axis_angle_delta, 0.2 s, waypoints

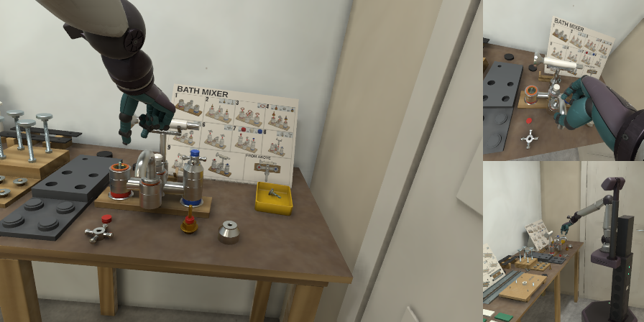R 513 60 219, 6 29 -96, 99 -12 3, 20, tips 15 22 124, 15 71 126, 6 43 74, -10 40 66, -21 39 60. Base. Camera 35 -284 407, 90 23 -36, 29 -95 12

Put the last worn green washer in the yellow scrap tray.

position: 2.9 4.8 -2.5; rotation: -0.10 -0.06 -0.99 6.8; gripper: 2.0; thumb: 0.0 0.0 0.0; index: 0.0 0.0 0.0; middle: 0.0 0.0 0.0; ring: 0.0 0.0 0.0; little: 0.1 0.0 -0.1
